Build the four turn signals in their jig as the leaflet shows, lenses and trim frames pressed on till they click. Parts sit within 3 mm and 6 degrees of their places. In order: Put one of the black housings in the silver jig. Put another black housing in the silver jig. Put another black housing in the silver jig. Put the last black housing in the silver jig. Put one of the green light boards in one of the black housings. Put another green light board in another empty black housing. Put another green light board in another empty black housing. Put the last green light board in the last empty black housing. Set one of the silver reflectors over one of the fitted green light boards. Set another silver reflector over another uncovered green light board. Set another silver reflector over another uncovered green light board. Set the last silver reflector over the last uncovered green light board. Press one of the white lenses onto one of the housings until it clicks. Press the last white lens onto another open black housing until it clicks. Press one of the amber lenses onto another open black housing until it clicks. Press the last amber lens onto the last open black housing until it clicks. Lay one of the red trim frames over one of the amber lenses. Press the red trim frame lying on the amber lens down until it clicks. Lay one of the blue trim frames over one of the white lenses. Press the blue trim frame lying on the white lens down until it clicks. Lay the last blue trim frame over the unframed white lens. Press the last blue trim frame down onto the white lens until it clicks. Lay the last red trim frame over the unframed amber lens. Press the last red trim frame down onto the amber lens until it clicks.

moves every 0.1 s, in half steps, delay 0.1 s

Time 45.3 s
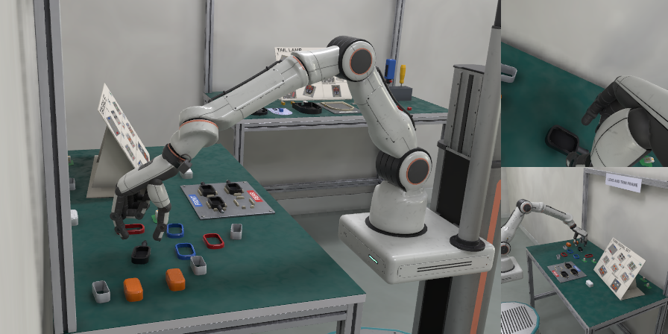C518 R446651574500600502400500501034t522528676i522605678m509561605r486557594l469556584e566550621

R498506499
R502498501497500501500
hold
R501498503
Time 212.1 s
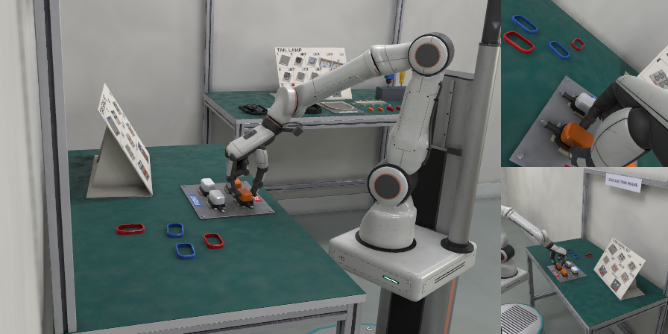C518 R505654664499600501404499471018t522539676i522592678m509564589r486561579l468559572e620547638

Ri499507500m500499508
R500496500i499505500m500497510r500497508l501497507
R500490500t500499500m500499510r500498506l501499504
R499476497m500500507l502498507
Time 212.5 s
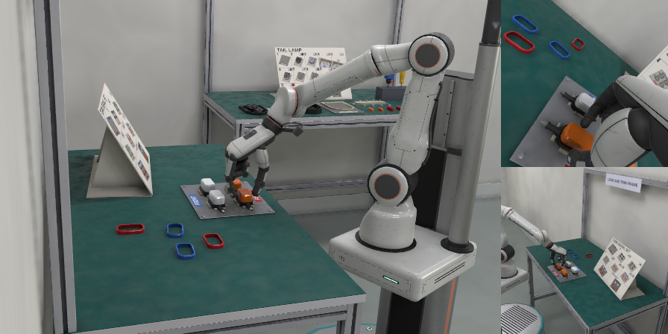C518 R505654664499600501404499471026t522533676i522599678m509562597r486559583l468557575e620547638

R498464492m500500503r500500503l501499506
R492462468t500501500m500500503l501499505
R485470441r500500503
R481486428r500500503l501500501
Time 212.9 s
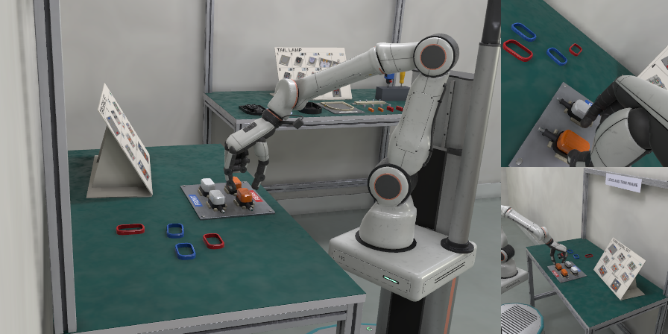C518 R504647661499600501404499471026t521533676i522599678m509561603r486558589l469555583e624547637

R481500428m499501501r500500503
R486512444r500500503l500500501
R491518463r500499502
R496514482
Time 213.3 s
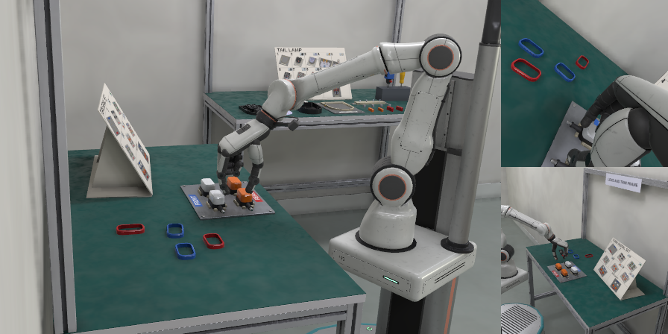C518 R500646646500600502404500471025t522534676i522599678m509562605r486558593l470555584e626548640

hold
hold
hold
Rt500498500i500502500
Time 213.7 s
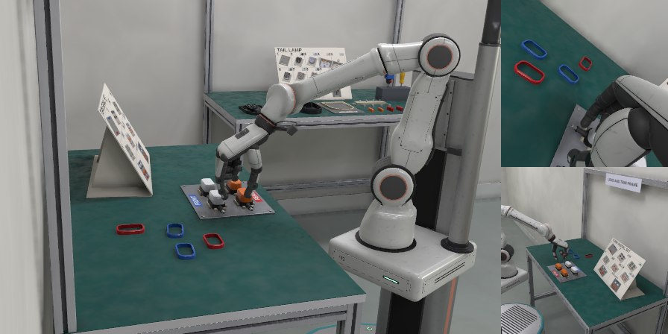C518 R500648644499600501404500471025t522534676i522599678m509562605r486557594l469555585e625548641

Rt499488502i499514502
Rt499471503i499531502
Rt500460499i500540498
Rt501465496i501531495
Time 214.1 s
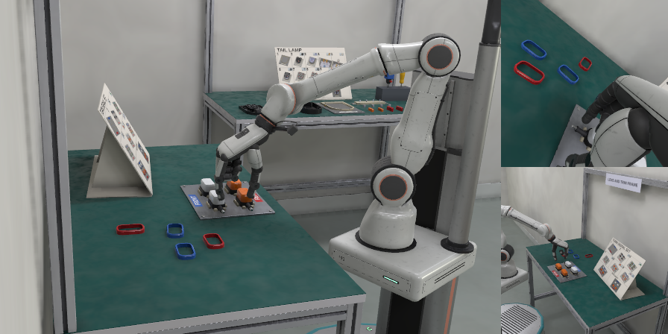C518 R500648644499600501404499471049t521519679i521617681m508562605r486557594l469555585e625548641

Ri501516496
hold
hold
hold
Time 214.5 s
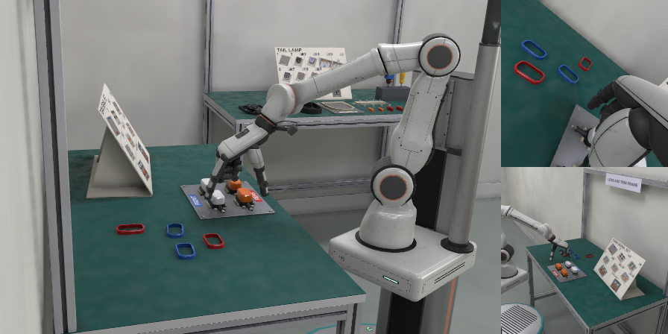C518 R500648644499600501404499471099t522484675i522648676m508562605r486557594l469555585e625548641

hold
R497498489t500508501i500490502
R494494478t500514501i500484502
R493492476t500516501i500483501
R494492474t500513500i500487500
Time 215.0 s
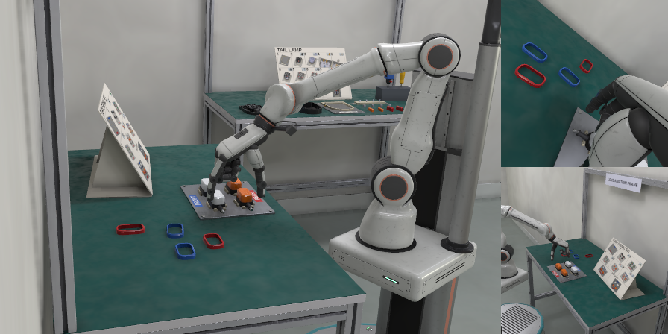C518 R499647641499600501404500471081t522496676i522634678m508562605r486557594l469555585e625548641

R491496467499498497500t500513500i500487500
R489498457t500514500i500487500
R489500455501498498500t500513500i500487496
R488498452501498498500t500510497i500488488
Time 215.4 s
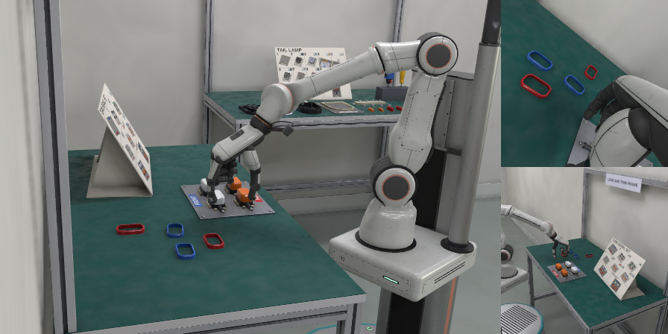C518 R497647633501600501404501471055t522513677i522616678m508562605r486557594l469555585e623547643

R486498451t499509492i501488480
R487500449498498499500t500510485i500496491
R487500449499498497500i501497492
R487500449t501504491
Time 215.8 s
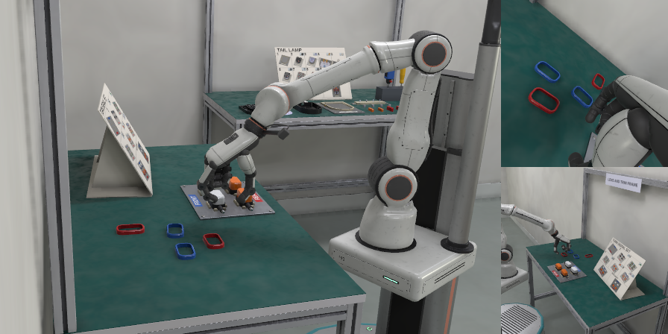C518 R494647622503600502405503469034t522528664i522604661m508562605r486557594l469555585e619547645

R487502449500498500500t501506492i500500507
R487504449498498499500t502512491i499501520m501500497r500501497l501501497
R486506451499498497500t501500497i500501503m501500500r500501500l501500500
R487506454t499499504i500495493r499500500l501500500
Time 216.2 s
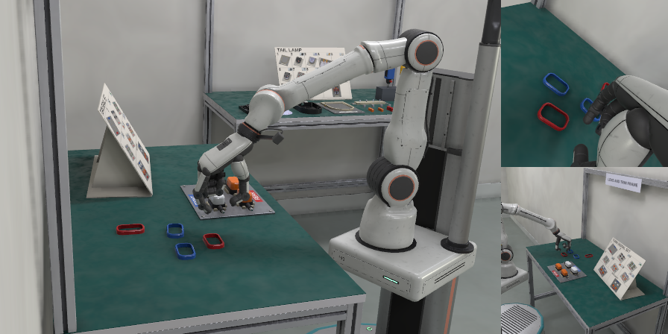C518 R491647611504600502405505468024t524538653i522604673m509562604r486557592l470556583e614546645

R490514456500498500500t499507503i502485487m500500498r500500498l500500498
R491522463498498499500t501521496i504477489m500500495r500500496l500500496
R490526465499498497500t503523491i504478489r500500496l501501496
R491526467t501492499i499509498m499500503r500500503l500500503
